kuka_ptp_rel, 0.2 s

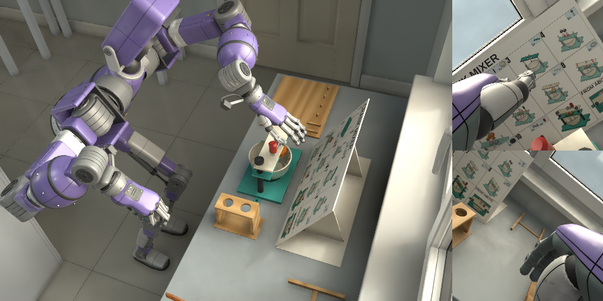R joints 153 98 -83 115 93 -88 13, 405 -428 253, 0 0 -100, 100 9 0, 40, tips 15 19 124, 23 74 125, 6 74 125, -10 40 66. L joints 148 12 -96 85 76 -80 75, 598 -52 233, 2 0 -100, -100 0 -2, 18, tips 57 -97 80, 22 -126 113, 4 -135 117, -17 -135 106. Torso joints 302. Base. Camera 930 -969 1287, -31 59 -75, 92 38 -8

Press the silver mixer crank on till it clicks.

R: GRIP(40.3)
L: GRIP(0.0)
L: SET_thumb({thumb_x -22.3, thumb_y 28.9, thumb_z 0.9})
L: SET_index({index_x -0.4, index_y 47.2, index_z 1.3})
L: SET_middle({middle_x 2.7, middle_y 54.6, middle_z -36.6})
L: SET_ring({ring_x 4.8, ring_y 68.6, ring_z -27.2})
